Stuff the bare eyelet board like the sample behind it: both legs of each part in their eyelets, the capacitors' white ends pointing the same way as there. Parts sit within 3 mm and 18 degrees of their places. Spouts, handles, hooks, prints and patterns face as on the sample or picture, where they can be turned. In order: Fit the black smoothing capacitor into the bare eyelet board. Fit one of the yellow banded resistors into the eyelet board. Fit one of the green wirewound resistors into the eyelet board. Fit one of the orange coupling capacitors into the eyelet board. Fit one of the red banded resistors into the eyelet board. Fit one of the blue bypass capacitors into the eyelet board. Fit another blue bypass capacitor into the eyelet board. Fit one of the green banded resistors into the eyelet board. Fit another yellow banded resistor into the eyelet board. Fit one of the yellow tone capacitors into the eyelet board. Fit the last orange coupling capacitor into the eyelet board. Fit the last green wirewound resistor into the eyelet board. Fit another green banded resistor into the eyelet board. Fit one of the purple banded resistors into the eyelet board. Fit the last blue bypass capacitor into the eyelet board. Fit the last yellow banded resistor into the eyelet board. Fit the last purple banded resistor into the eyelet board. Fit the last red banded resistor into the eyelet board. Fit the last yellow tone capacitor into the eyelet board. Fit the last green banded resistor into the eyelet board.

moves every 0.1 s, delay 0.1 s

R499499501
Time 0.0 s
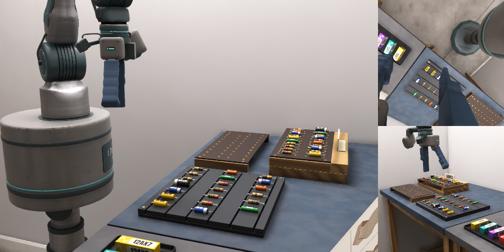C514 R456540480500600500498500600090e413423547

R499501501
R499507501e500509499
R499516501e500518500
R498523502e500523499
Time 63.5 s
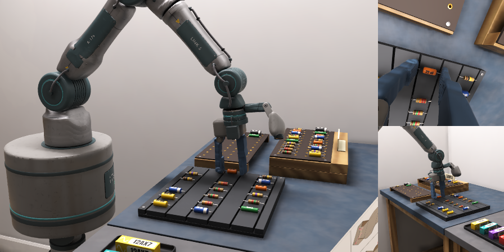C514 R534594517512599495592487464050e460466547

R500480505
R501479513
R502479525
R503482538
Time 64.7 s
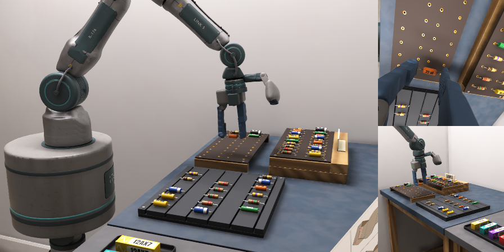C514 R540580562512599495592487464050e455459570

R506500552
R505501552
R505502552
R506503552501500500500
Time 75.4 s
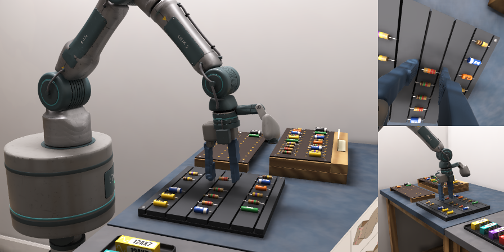C514 R526592497513599495592486464049e455466538

R504480516500487500500
R508480530500476500500
R512482545500466500500
R514486555500460500500
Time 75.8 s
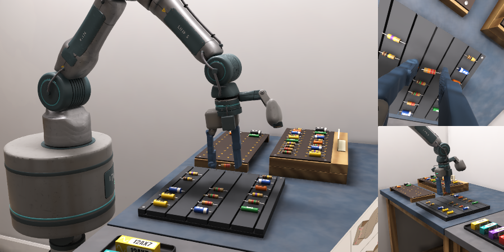C514 R530584508513599499599487495049e453462544

R514489558500458500500
R512492558501458500500
R511494558501457501500
R510495557501457500500
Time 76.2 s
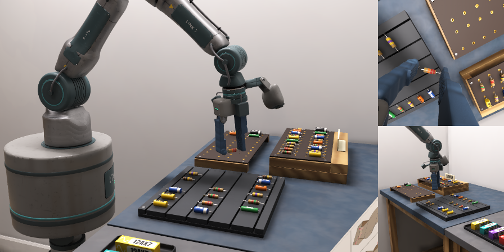C514 R536581532511599506583488554049e455460553

R509496557501458500500
R508496555501458500500
R507497554501458500500
R506499552501458500500
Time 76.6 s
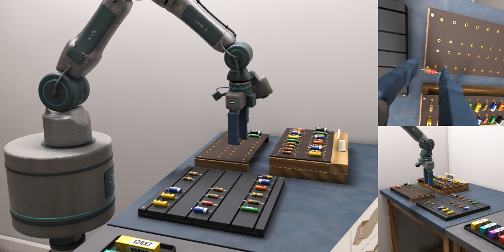C514 R539579556505599511535488593049e458461562

R506500551500457500500
R506501549500457500500
R506501548500458500500
R506503546501458500500
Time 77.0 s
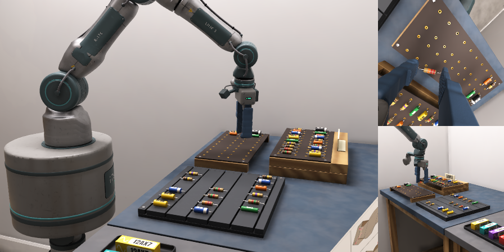C514 R542580574498599512481488598049e462464569

R507503544500458500500
R508505542500458500500
R508507541500458500500
R509509538500462500500
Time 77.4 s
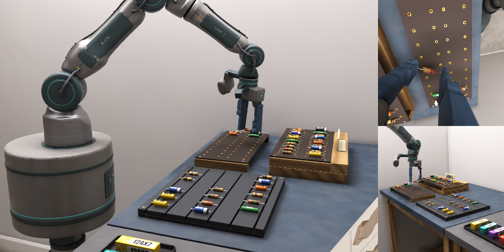C514 R546583595491599507423488562049e469471581

R509512535501471500500
R508513527501482500500
R505513517500492500500
R502509508
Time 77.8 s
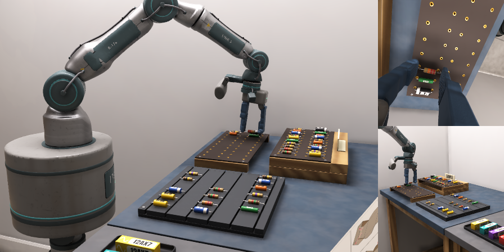C514 R550588607488599504408487536049e475478588

R500504502
hold
R499499499
hold
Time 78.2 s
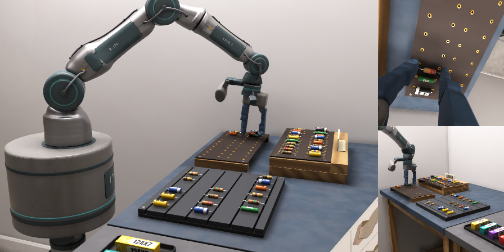C514 R550590608488599504408488536049e475479588

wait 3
R499499498
hold
hold
R498498499
hold
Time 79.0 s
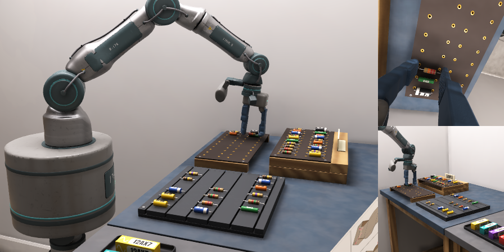C514 R550590607488599504408488536049e475479588

R499499499
R500501498
R501503498
R500504498
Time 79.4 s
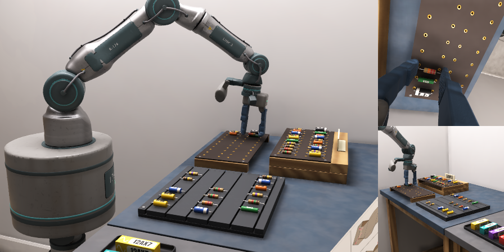C514 R550591607488599504408488536049e476480588

R499504499
R499503499
R499503499
R499503499
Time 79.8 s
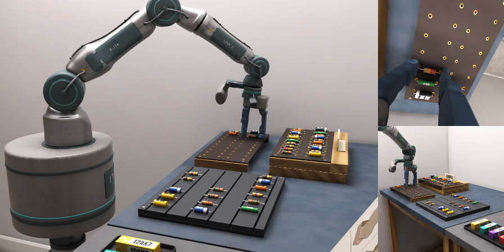C514 R550593607488599504408488536049e477480588

R499502499
hold
hold
hold
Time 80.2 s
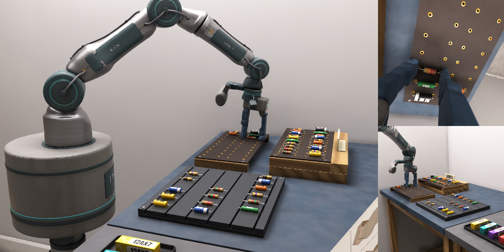C514 R550594607488599504408488536049e477481588

R499499499500500500510
R499499499500500500507
hold
hold
R499495499
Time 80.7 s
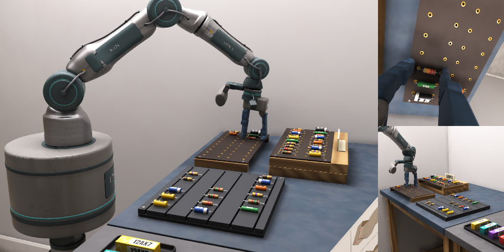C514 R550594607488599504408488536057e477481588

R498487498
R494480491
R486478478
R479481466
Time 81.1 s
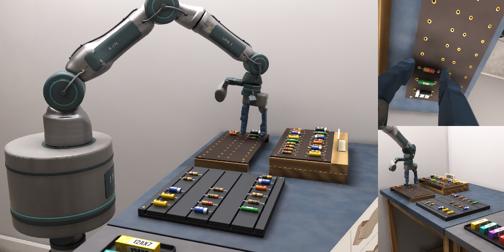C514 R548588603489599504408488536056e473476585

R474484458
R472488454
R472491453
R472493453
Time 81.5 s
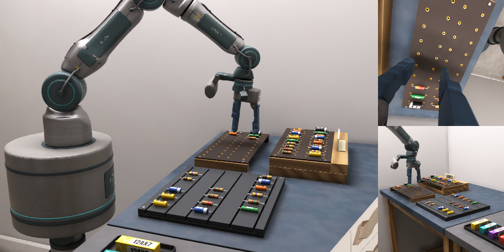C514 R538583586489599505408488536056e466468579

R472494453
R471495453
R471496453
R472497453
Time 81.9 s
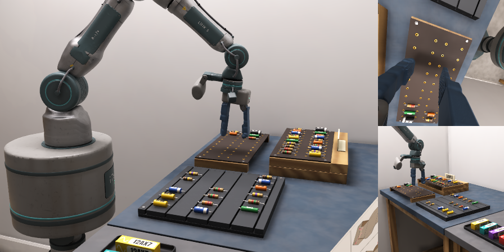C514 R525581564489599505408488536056e456459567

R472498453
R472499454
R471499454
R471499454
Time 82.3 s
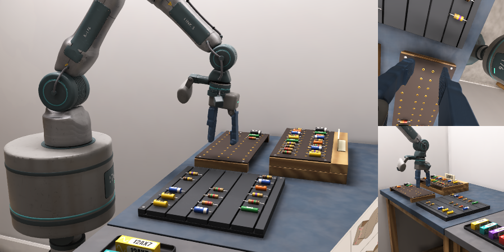C514 R515581547489599505408488536056e451456561

R472500453
R472501453
R472502454
R472502454
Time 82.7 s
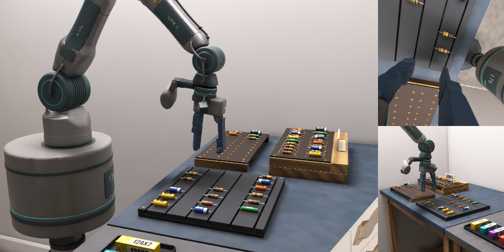C514 R503581526489599505408488536056e445454553

R472503454
R472505454
R472507455
R473509457499500501500
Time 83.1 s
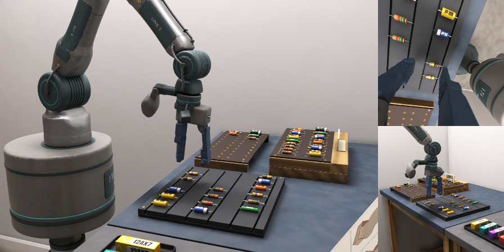C514 R490584504489599505408488536056e440455542

R476511461
R482512469
R488512480
R494510490
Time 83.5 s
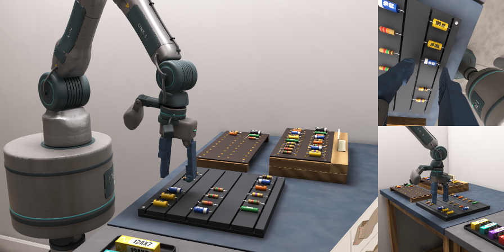C514 R482589490488599505408487536056e439458533

hold
R499500500
hold
R499499501500501500500
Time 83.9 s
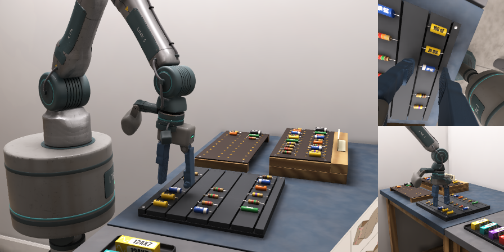C514 R481591490488599505408487536056e440459532

hold
R499499501500500500500
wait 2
R499498502
R499499503
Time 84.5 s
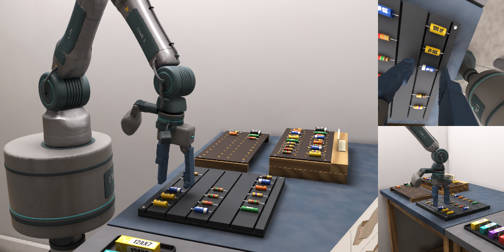C514 R481591490488599505408487537056e440459532

hold
hold
hold
R500503501
R500509502
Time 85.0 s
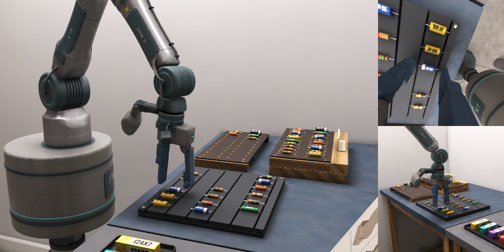C514 R481591490488599505408487537056e440459533

R500511502
R499510501
R499506501
R499503501
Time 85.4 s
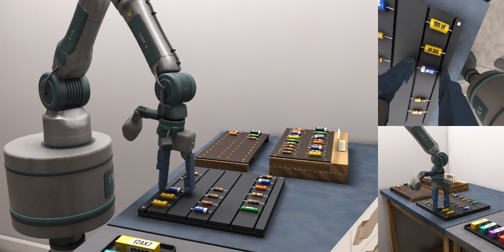C514 R482596490488599505408487537056e443461531

R499500501
hold
hold
R499500501500500500488
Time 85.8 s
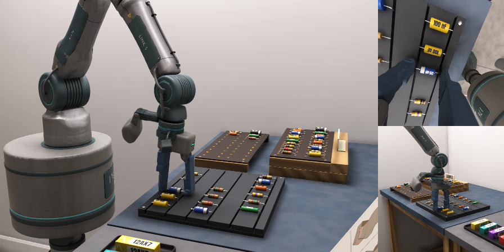C514 R482596490488599505408487537056e442461531

hold
hold
hold
R497499502
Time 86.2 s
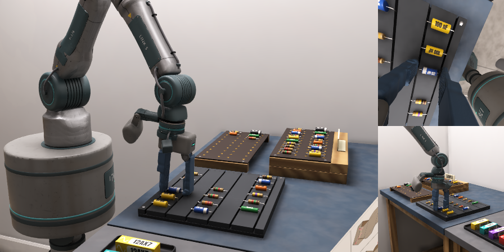C514 R482596490489599504408488537050e442461531

R499498501501500501493
R500495501
R500491501500500500504
R499486501
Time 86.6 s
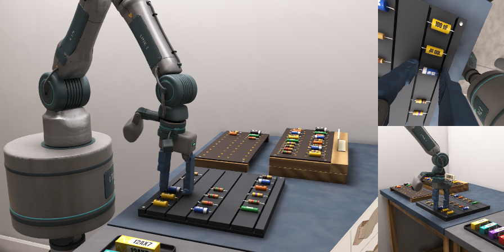C514 R482595490488599505408487537050e442461531

R499483501
R501481506
R505480515
R510480527
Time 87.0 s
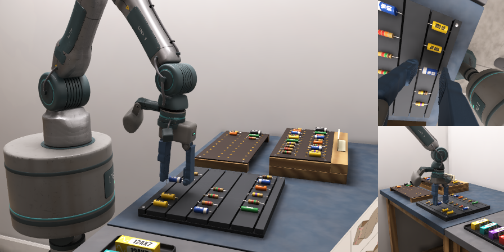C514 R483587493488599505408487537050e439457535

R514483539
R517487547
R518490551
R519492552
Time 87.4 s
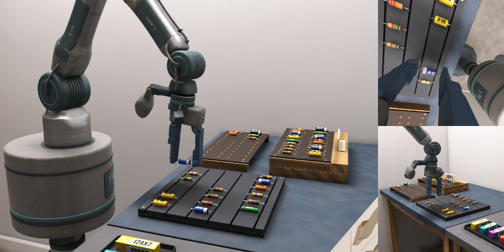C514 R491582511488599504408487537050e439453546

R519493553
R519495553
R520496553
R520496552
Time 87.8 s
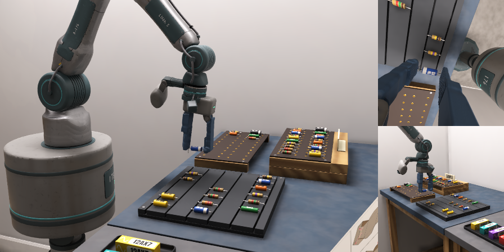C514 R499580533488599504408487537050e441452556

R520497552
R520498553
R520499553
R520500553
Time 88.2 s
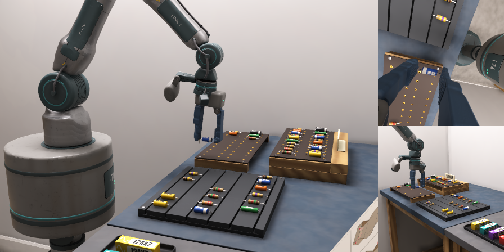C514 R508579555488599504408487537050e445453564

R520501552
R520501552
R520502552
R520503552
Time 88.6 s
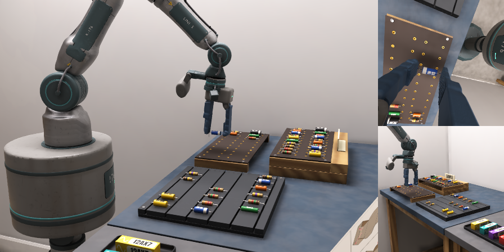C514 R517580577488599504408487537050e450456573

R520504552
R520505552
R520508552
R519510548
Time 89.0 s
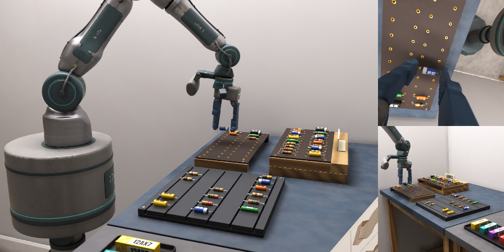C514 R524582596488599504408487537050e456459580

R517512543
R513513533501500499500
R508513521
R503510510
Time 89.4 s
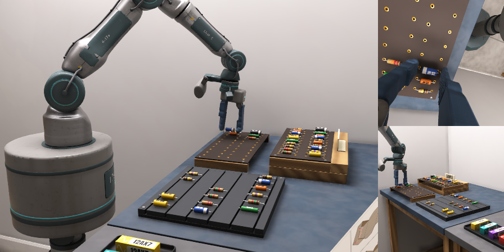C514 R531589614488599504408488537050e464468591

hold
R500500500
hold
hold
hold
